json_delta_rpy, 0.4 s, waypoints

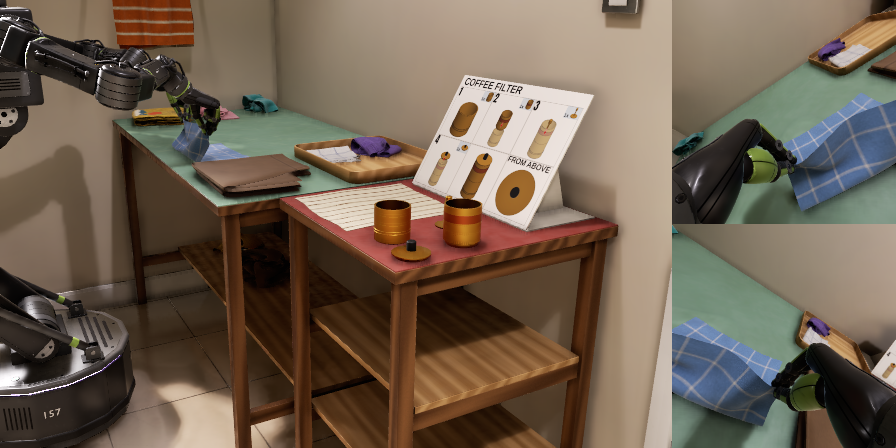R 515 -166 877, 12 14 -98, 99 0 13, 0, tips 16 40 125, 25 48 125, 8 48 126, -10 43 56, -22 41 51. L 510 59 878, 14 -13 -98, -99 -1 -14, 0, tips 16 -41 126, 25 -48 125, 8 -50 127, -10 -43 56, -22 -42 51. Base. Camera -53 -2078 1243, 43 85 -31, 89 -46 -1

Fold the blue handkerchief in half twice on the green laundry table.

{"right": {"position": {"x": 64.8, "y": 4.6, "z": -27.7}, "rotation": {"roll": 0.3, "pitch": 14.3, "yaw": 0.1}, "thumb": {"thumb_x": 1.5, "thumb_y": 20.7, "thumb_z": -7.9}, "index": {"index_x": -4.2, "index_y": -10.3, "index_z": -3.8}, "middle": {"middle_x": -2.3, "middle_y": -9.2, "middle_z": -5.2}, "ring": {"ring_x": -0.1, "ring_y": 0.3, "ring_z": -0.2}, "little": {"little_x": 0.7, "little_y": -0.9, "little_z": 0.8}}, "left": {"position": {"x": 53.6, "y": 3.4, "z": -26.7}, "rotation": {"roll": -0.4, "pitch": 14.7, "yaw": 0.0}, "thumb": {"thumb_x": 1.1, "thumb_y": -23.3, "thumb_z": -8.9}, "index": {"index_x": -4.3, "index_y": 9.8, "index_z": -4.3}, "middle": {"middle_x": -3.1, "middle_y": 11.1, "middle_z": -6.5}, "ring": {"ring_x": -0.1, "ring_y": -0.3, "ring_z": -0.2}, "little": {"little_x": 0.4, "little_y": 0.0, "little_z": 0.0}}, "base": {"forward": 1.0, "left": 0.0, "turn_left": 0.0}}
